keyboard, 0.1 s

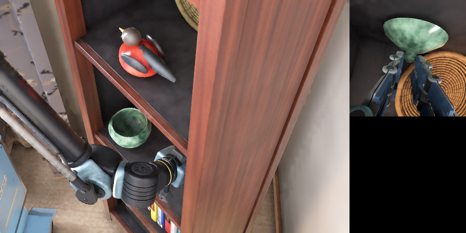R 100 1029 624, 61 47 64, -73 0 69, 21. Camera 1097, 2 82 58, 100 -2 0

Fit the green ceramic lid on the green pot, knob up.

> a5 r2 s4 x21
